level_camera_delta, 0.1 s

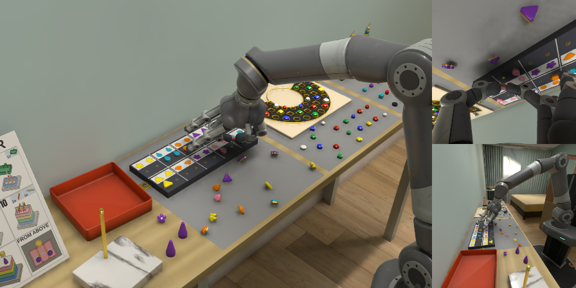R 85 895 1240, -13 94 33, -99 -8 -15, 8, tips 0 -18 158, 30 113 166, 0 13 161, -30 113 166. Base. Camera 939, 3 59 81, 100 -5 0

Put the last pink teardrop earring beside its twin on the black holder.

R500502500500500500492t500502499i500500499m500497498r500500500 B500500500
